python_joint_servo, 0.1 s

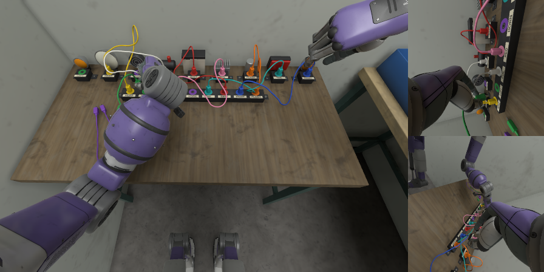R joints 113 78 -76 114 117 -64 -74, 457 -239 247, 41 4 -91, -14 99 -1, 14, tips 15 27 124, 15 68 126, 6 43 74, -10 40 66. L joints 48 12 -33 109 -36 -89 -9, 551 201 98, 22 79 -57, -97 24 -3, 2, tips 16 -35 124, 16 -58 125, 7 -45 63, -10 -43 56. Torso joints 420. Base. Head 0 62. Camera 155 0 482, 47 0 -88, 0 -100 0
right.servo_j([1.971, 1.370, -1.327, 1.997, 2.049, -1.111, -1.290])
right.gripper.move(0.014)
right.move_thumb(0.015, 0.027, 0.124)
right.move_index(0.015, 0.068, 0.126)
right.move_middle(0.006, 0.043, 0.074)
right.move_ring(-0.010, 0.040, 0.066)
left.servo_j([0.830, 0.208, -0.567, 1.905, -0.625, -1.550, -0.160])
left.gripper.move(0.002)
left.move_thumb(0.016, -0.035, 0.124)
left.move_index(0.016, -0.058, 0.125)
left.move_middle(0.007, -0.045, 0.063)
left.move_ring(-0.010, -0.043, 0.056)
torso.move(0.420)
base.move(0.000, 0.000, 0.000)
head.move(0.001, 1.080)

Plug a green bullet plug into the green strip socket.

right.gripper.move(0.013)
right.move_index(0.015, 0.067, 0.126)
right.move_middle(0.006, 0.043, 0.073)
right.move_ring(-0.010, 0.040, 0.065)
left.servo_j([0.850, 0.209, -0.562, 1.844, -0.589, -1.508, -0.171])
left.gripper.move(0.000)
left.move_thumb(0.017, -0.050, 0.119)
left.move_index(0.018, -0.044, 0.120)
